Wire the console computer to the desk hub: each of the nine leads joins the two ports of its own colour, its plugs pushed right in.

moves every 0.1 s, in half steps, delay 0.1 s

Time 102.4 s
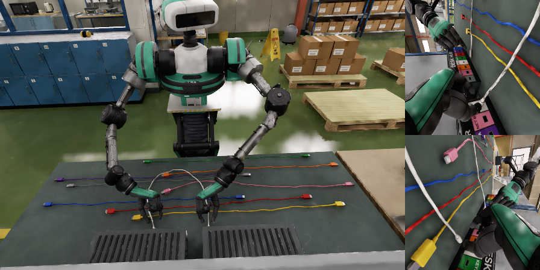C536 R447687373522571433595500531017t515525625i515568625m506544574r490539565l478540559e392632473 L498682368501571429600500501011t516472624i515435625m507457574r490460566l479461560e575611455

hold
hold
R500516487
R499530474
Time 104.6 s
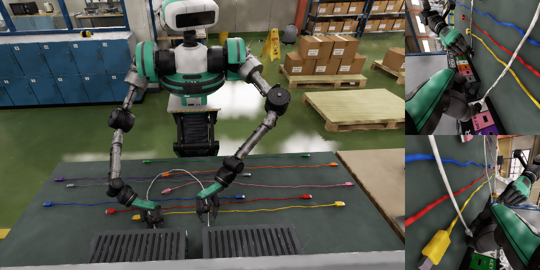C536 R448695366524570433594500533002t515535625i515561627m506544574r491540566l479539559e403633466 L498681368501571429600500501011t516472624i515435625m507457574r490460566l479461560e575611455

Rt501504498i502492497
R497508500t501510496i502486495m500500498r500500497l500500498
Rt502516494i503481492m500500497
R496508501t502516494i504480492m500500497r500500497l500500497
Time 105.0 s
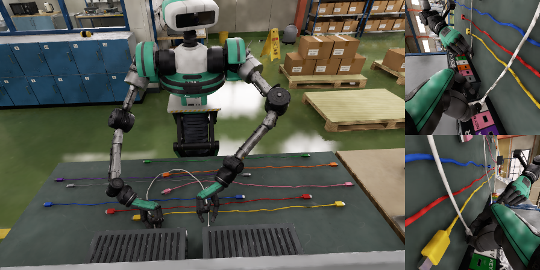C536 R448695366524570433594499533000t515537624i516559626m506544573r491540565l479540558e403633466 L498681368501571429600500501011t516472624i515435625m507457574r490460566l479461560e575611455

Rm500500497r500500497
Rm500500497l501501498
R495506507501502502500m500500497r499500497l501501498
R495504512503504503500m500500497r499500497l500501498
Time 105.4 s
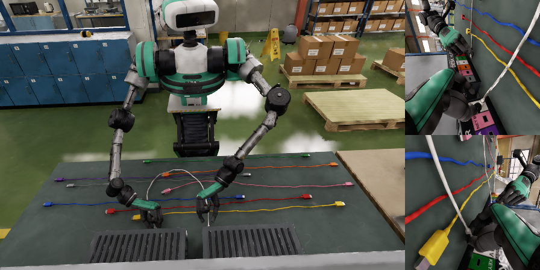C536 R448695366524570433594499533000t515537624i517558626m506544569r491540562l479540556e403633466 L498681368501571429600500501011t516472624i515435625m507457574r490460566l479461560e575611455

R492502522503504503500
R490500529501504502500i501482493m500500497r500501497l500500498
R490498535500506500500e460502536
R490494535500508500500t503516494m500500497l500501498
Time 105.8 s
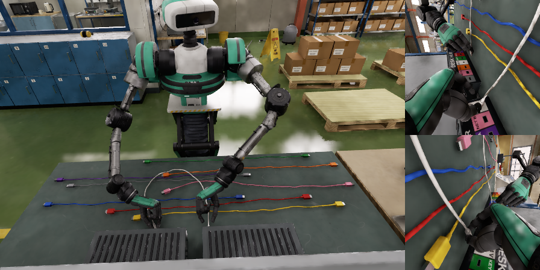C536 R447694370522571433595500530000t515537624i518558626m506544566r490540559l478541553e398635470 L498682368501571429600500500011t516472624i515435625m507457574r490460566l479461560e575611455

R491492536500508500500t503512496i501487495m500501498r500501499l500501498
R491492533500506500500t502507498i500491497m500501498
R492496528500504500500m500501500r500502499
R494500521500504500500
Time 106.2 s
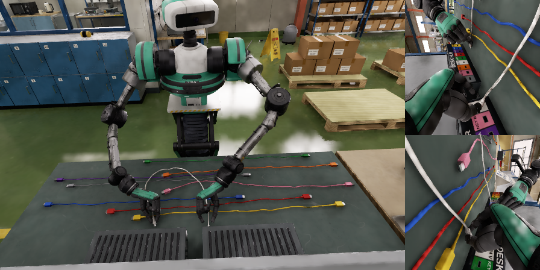C536 R445693377518571431597500525000t516536624i516558626m506545563r490541557l478542551e390634478 L498681368501571429600500500011t516472624i515435625m507457574r490460566l479461560e575611455

R496502514m500500501l500500501
R499504508
R500504503
R500502500
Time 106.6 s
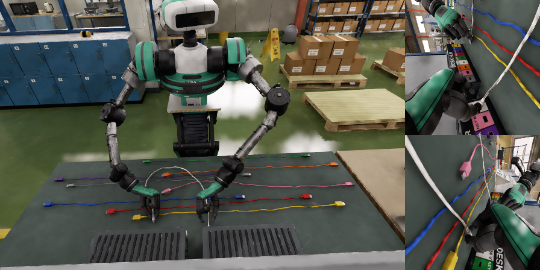C536 R444694380516571431597500523001t516536624i516558626m507545564r490543556l478542551e387634481 L498681368501571429600500501011t516472624i515435625m507457574r490460566l479461560e575611455

hold
hold
Rt500504499i501496499
R503500500t499500500i500499500
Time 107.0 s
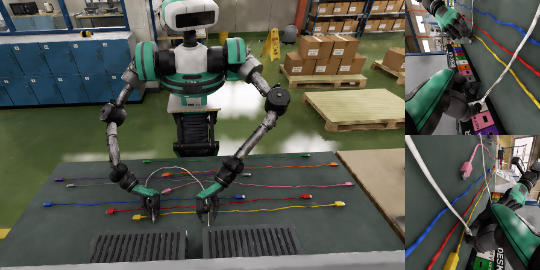C536 R444694380516571431597500523001t516536624i516558626m507545564r490543556l478542552e387635481 L498682368501571429600500501011t516472624i515435625m507457574r490460566l479461560e575611455

Rt500499500i500501500
Rt500498500i499501500
R500502500t501498500i500502500
R500504500t501498500i500503500
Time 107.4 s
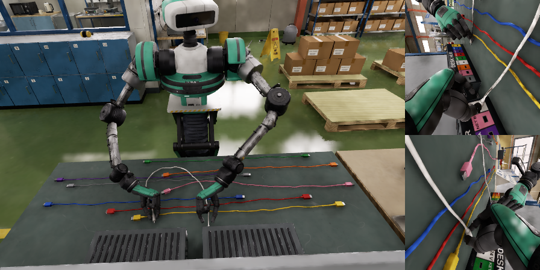C536 R444694380516571431597500523004t515533625i515559626m507545564r490543556l478542552e388635481 L498682368501571429600500501011t516472624i515435625m507457574r490460566l479461560e575611455

R500504500t500497500i499504500
R500504500t499499500m500498503r500498504l500499501
Rt499499500i499502499m500499505
Ri500501499m500499505r500499504l500500501
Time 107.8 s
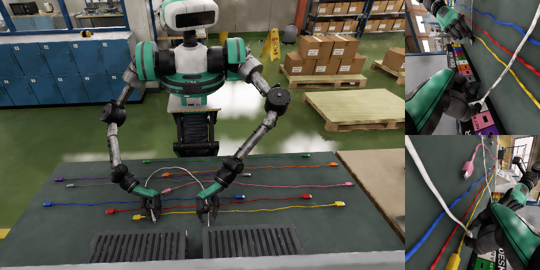C536 R444695380516571431597500523007t515531624i515563626m507544566r490542558l478541552e388635481 L498681368501571429600500501011t516472624i515435625m507457574r490460566l479461560e575611455

Rm500500502r500500502l500500502
Rm500500501r500500502
hold
R500500500500498500500t500504500i500497500m500500505r500499505l501498506
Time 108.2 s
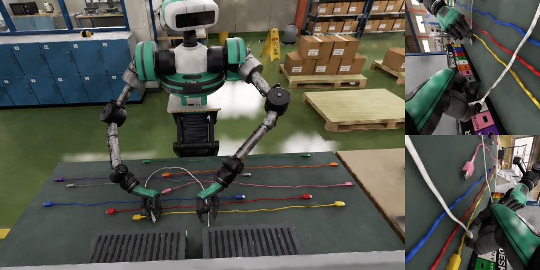C536 R444695380516571431597500523008t515531624i515564625m507544569r490541562l478541554e388635481 L498681368501571429600500501011t516472624i515435625m507457574r490460566l479461560e575611455

R498502501500496500500t500505500i500495500
R497502503500494500500t501505500l501499504
R497502503500494500500t501505500i501494500
R498504501t501501500i501497500
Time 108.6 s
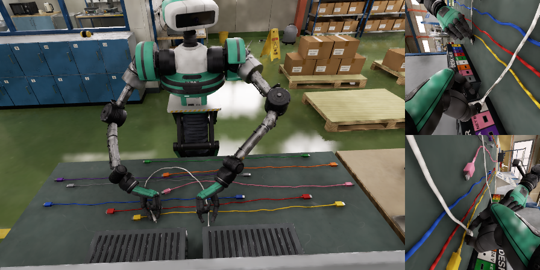C536 R444695381519570431596500526002t514535625i515561626m507544574r490540566l479539560e388635481 L498681368501571429600500501011t516472624i515435625m507457574r490460566l479461560e575611455

Rt501507498i501492498m500500499r500500499l500500499
Rt501513495i502487495m500500497r500500497l500500497
Rt502517494i503483493l501500497
Rt502515494i503483493m500500497r500500497
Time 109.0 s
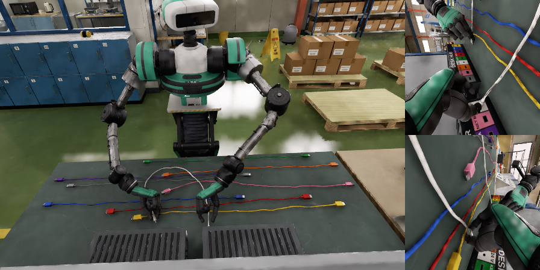C536 R444695381519570431596500527000t515538624i516560626m507544572r490540564l479539557e389635481 L498681368501571429600500501011t516472624i515435625m507457574r490460566l479461560e575611455

Rt502515495i503482494m500500497r500500497l501501497
Rm500500497
Rm500500497r500500497l500500498
Ri503482493m500500497r500500497l500500498
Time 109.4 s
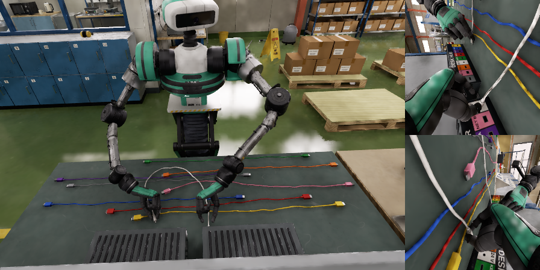C536 R444695381519570431596500527000t515538624i516559626m507544568r491540561l479540554e389635481 L498681368501571429600500501011t516472624i515435625m507457574r490460566l479461560e575611455

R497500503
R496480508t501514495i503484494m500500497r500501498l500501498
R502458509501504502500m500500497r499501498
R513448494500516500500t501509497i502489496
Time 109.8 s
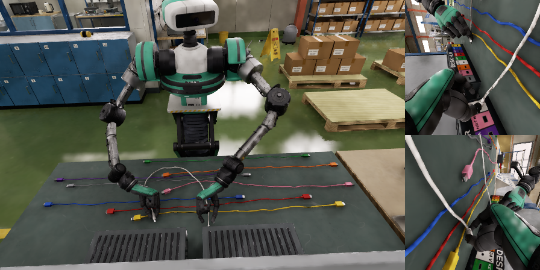C536 R443692382519571432596500527000t515537624i516559626m507544565r491541558l479540552e387635482 L498682368501571429600500500011t516472624i515435625m507457574r490460566l479461560e575611455

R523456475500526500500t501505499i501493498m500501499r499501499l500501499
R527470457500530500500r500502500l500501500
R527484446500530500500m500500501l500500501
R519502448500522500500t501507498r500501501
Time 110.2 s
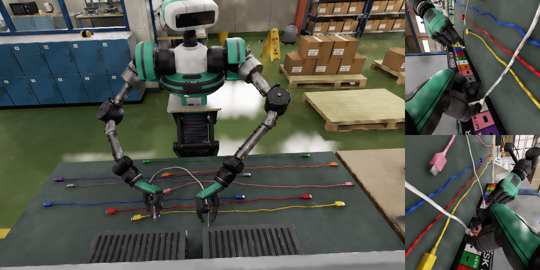C536 R448684374504571429600500506001t515536625i516559626m507545564r490542557l478541552e387632478 L498681368501571429600500501011t516472624i515435625m507457574r490460566l479461560e575611455

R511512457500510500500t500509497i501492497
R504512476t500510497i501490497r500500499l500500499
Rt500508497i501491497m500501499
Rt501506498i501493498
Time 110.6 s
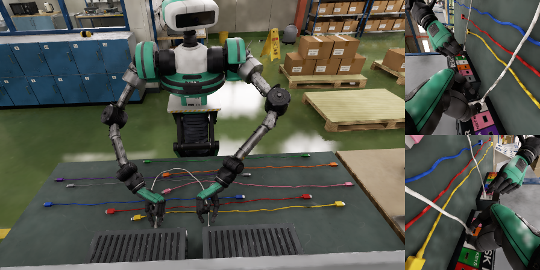C536 R449686367501571429600500501000t514537624i516559626m507544564r490542557l478541552e392633474 L498682368501571429600500501011t516472624i515435625m507457574r490460566l479461560e575611455

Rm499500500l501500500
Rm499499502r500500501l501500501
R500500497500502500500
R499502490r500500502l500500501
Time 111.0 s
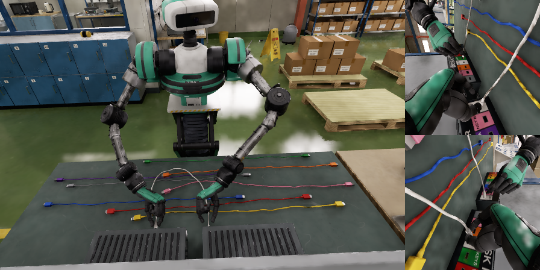C536 R449686367500571429600500501000t515536624i516559626m506544565r490542557l479541552e392633474 L498682368501571429600500501011t516472624i515435625m507457574r490460566l479461560e575611455

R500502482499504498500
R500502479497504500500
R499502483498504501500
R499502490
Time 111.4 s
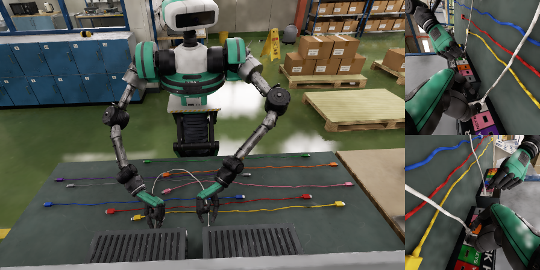C536 R449687364499570429600500499000t515536624i516559626m506544565r490542559l478541553e394634472 L498681368501571429600500501011t516472624i515435625m507457574r490460566l479461560e575611455

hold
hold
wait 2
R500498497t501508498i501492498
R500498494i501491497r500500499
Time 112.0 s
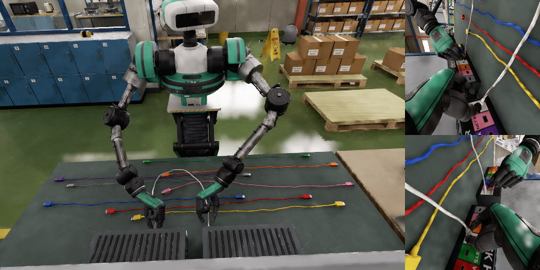C536 R449687363498570429600500498000t515536624i516559626m506544565r490542559l478541553e395633471 L498682368501571429600500501011t516472624i515435625m507457574r490460566l479461560e575611455

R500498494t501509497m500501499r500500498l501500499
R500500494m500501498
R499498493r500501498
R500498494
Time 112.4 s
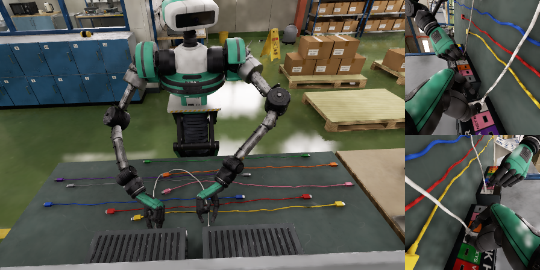C536 R449687362498570429600500498000t515536624i516559626m506545564r490542557l479541552e396633470 L498682368501571429600500501011t516472624i515435625m507457574r490460566l479461560e575611455

R500498494
R499500493t500510497i502489497l500501499
Rt500512496i502488496m500500499
Rt500514495i503486495
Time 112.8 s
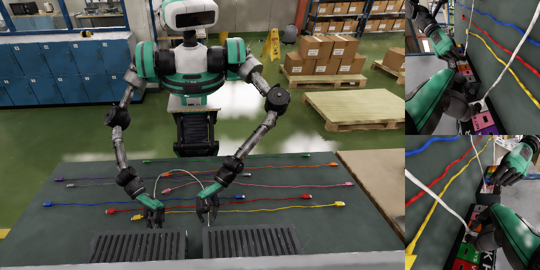C536 R449687361498570429600500498000t516537624i516559626m506545564r490543556l479541551e397633470 L498681368501571429600500501011t516472624i515435625m507457574r490460566l479461560e575611455

Rt500516495i503484494
Rt500518494i502483493
Rt500519493i502482492
hold
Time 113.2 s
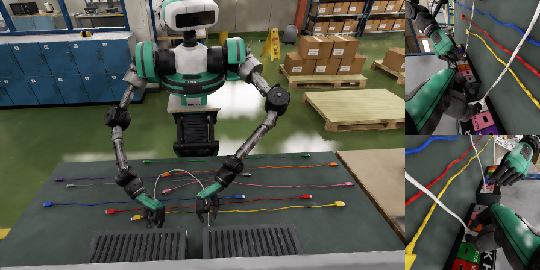C536 R449687361498570429600500498000t516537624i516558626m506545563r490543556l478542551e397633470 L498681368501571429600500501011t516472624i515435625m507457574r490460566l479461560e575611455

hold
R499500496499498498500t501520492i504481492
R500500497499496498500
R500498497500500500500
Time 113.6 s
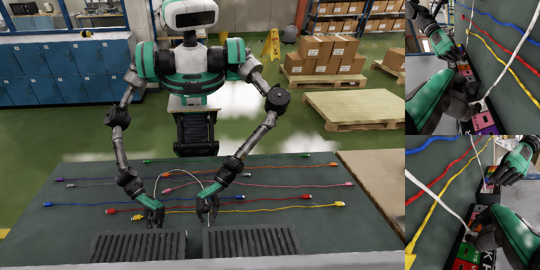C536 R449687361499570429600500499000t516537624i517558625m506545563r490543556l478542551e397633470 L498681368501571429600500501011t516472624i515435625m507457574r490460566l479461560e575611455

Rt500519493
R500500497500504500500
R500502497500504500500e496496498
Rt502519493i498480492
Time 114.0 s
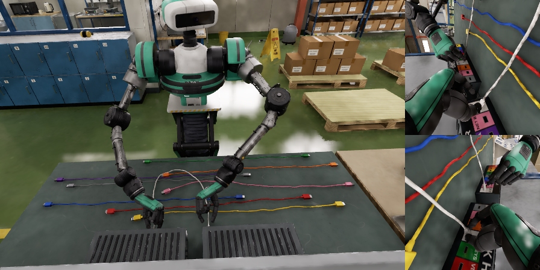C536 R448687360498570429600500497000t516538624i522558626m506545563r490543556l478542551e397633470 L498681368501571429600500501011t516472624i515435625m507457574r490460566l479461560e575611455

R503502497500498500500
R505500496500496500500
hold
Rt504520493i496481491
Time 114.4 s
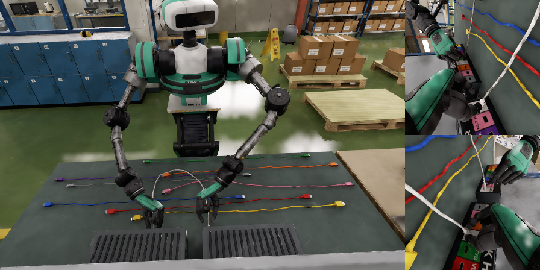C536 R448687360498570429600500498000t516537624i523557626m506545563r490543556l478542551e397633469 L498681368501571429600500501011t516472624i515435625m507457574r490460566l479461560e575611455

R503500497
hold
Rt505521491i503483493
hold
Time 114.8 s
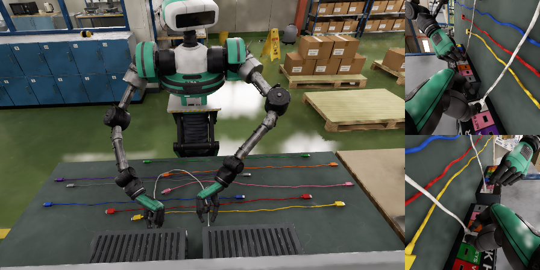C536 R449687360499570429600500498000t517536625i516556625m506545563r490543556l478542551e397633469 L498681368501571429600500501011t516472624i515435625m507457574r490460566l479461560e575611455

hold
hold
Rt501520492
Rt501519493
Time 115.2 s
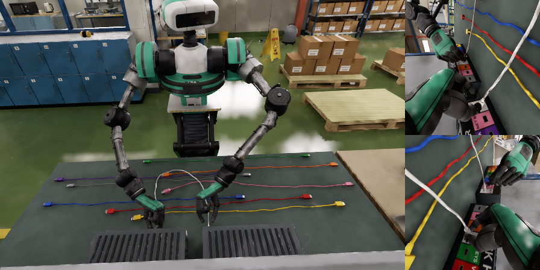C536 R449687360499570429600500499000t518537624i516558625m506545563r490543556l478542551e397633469 L498681368501571429600500501011t516472624i515435625m507457574r490460566l479461560e575611455

R496500501
Rt501518493i503483493
hold
hold
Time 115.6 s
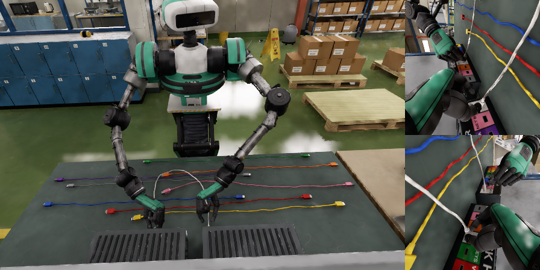C536 R449687361499570429600500498000t516537624i516557625m506545563r490543556l478542551e397633469 L498681368501571429600500501011t516472624i515435625m507457574r490460566l479461560e575611455

Rt501509497i501492497
R499500498t501500500i500500501
Rt500499500i500501500
Rt500498500i500501500
R500500503500498500500t499494500i499504499m500500502r500499502l500499501
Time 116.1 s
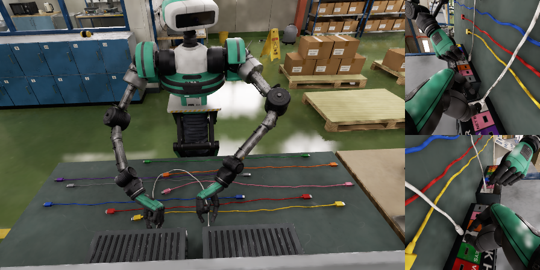C536 R449687360499570429600500498001t517536624i516558625m506545563r490543556l478542551e397633469 L498682368501571429600500500011t516472624i515435625m507457574r490460566l479461560e575611455

R501502507t499493500i499506500m500497504r500500504l501497503
R499504508503496500500t499495500m500500505r500499505l500499504
R499504508m500498505r500499503l500499503
R500502506m500500507r500497504l500501504
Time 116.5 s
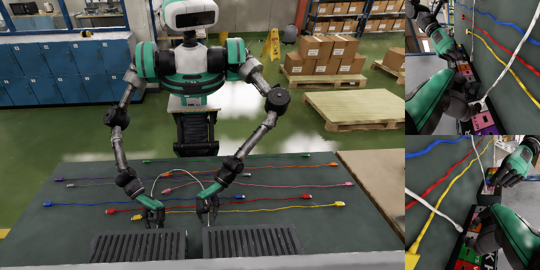C536 R449688362500571429600500500009t516530624i515564625m506544567r490542560l479540554e396633470 L498681368501571429600500501011t516472624i515435625m507457574r490460566l479461560e575611455

Rt499500500l501499504
Rm500501504r500499503l501499504
Rr500500502
R501498502500498500500t500497500i500502500l500500501
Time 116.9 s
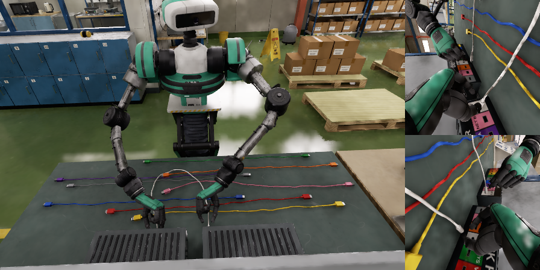C536 R449688362500571429600500500010t515529624i515565626m506543573r490540564l479539559e396633470 L498682368501571429600500501011t516472624i515435625m507457574r490460566l479461560e575611455

R500496506500492500500t500495500i500504500r500500501
R499494511500486500500t500496500
R500494516500482500500
R501494517499480498500
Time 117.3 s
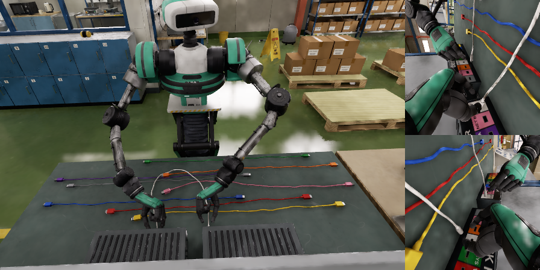C536 R449687364505571430600500508016t515525624i515568626m506544574r490540565l479539559e396633470 L498682368501571429600500501011t516472624i515435625m507457574r490460566l479461560e575611455

R500494516500482500500
R499496514500484500500
R500496506500490500500
hold
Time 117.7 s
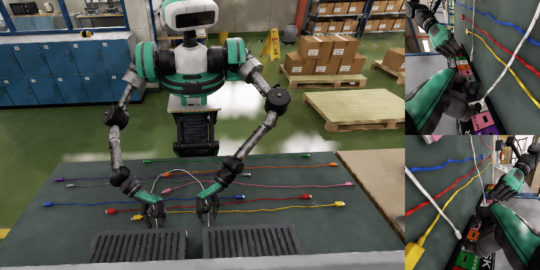C536 R450687367515571431598500521016t515525624i515568626m506544574r490540566l479539559e395633471 L498682368501571429600500501011t516472624i515435625m507457574r490460566l479461560e575611455

R500498500
hold
R500502500
R501514492
R501528483
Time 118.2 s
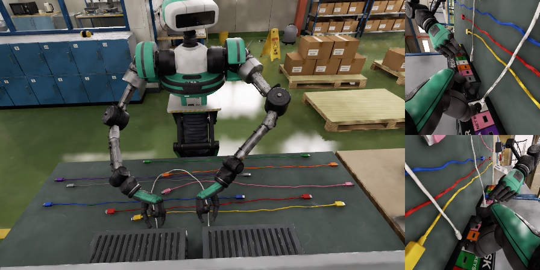C536 R450687367515571431598500521016t515525624i515568626m506544574r490540566l479539559e395633470 L498682368501571429600500501011t516472624i515435625m507457574r490460566l479461560e575611455

R504534483
R504532489
R500524494
R499518498
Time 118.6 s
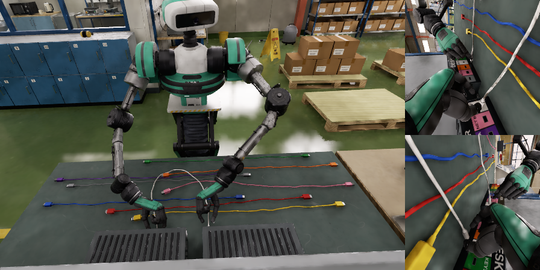C536 R450694364515571431598500521016t515525624i515568626m506544574r490540566l479539559e402634467 L498682368501571429600500501011t516472624i515435625m507457574r490460566l479461560e575611455

R500510500
hold
hold
Rt502500500i500501500
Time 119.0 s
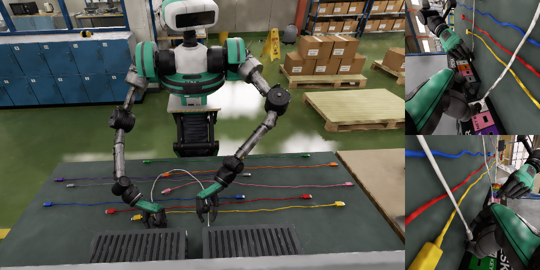C536 R450695364515571431598500521016t514525624i515568625m506544574r490540566l479539559e403634467 L498681368501571429600500501011t516472624i515435625m507457574r490460566l479461560e575611455

Rt502504500i500497500
R501502502500502500500t501506500i500495500
R503500500500504500500
R503502500500504500500t501505500i500494500
R500506500t501504500i501495500
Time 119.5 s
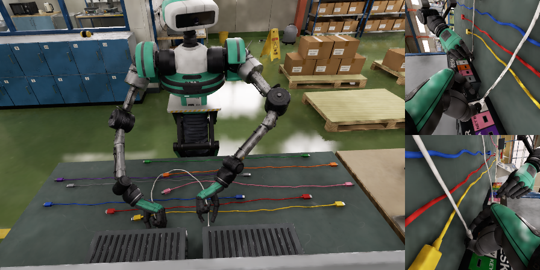C536 R450695364514570430598500519009t514530624i515564625m506543574r490540566l479539559e402635467 L498682368501571429600500501011t516472624i515435625m507457574r490460566l479461560e575611455

Rt501504500i501494500
Rt501505500i501493500
Rt501505500i501492499
Rt500505500i501491499
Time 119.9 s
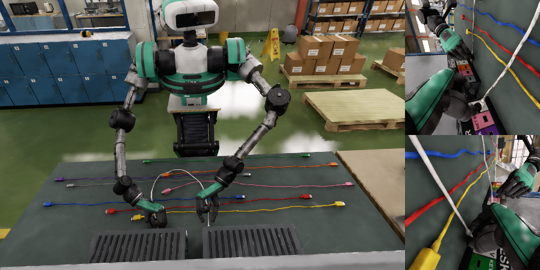C536 R451695364514570430598500519003t515534624i515560627m506543574r490540566l479539559e403635468 L498681368501570429600500501011t516472624i515435625m507457574r490460566l479461560e575611455

Rt500501500i501493499
Rt501507498i502489497m500500499l500500499
Rt502513495i503483493m500500497r500500497l500500497
Rt503517494i504480492
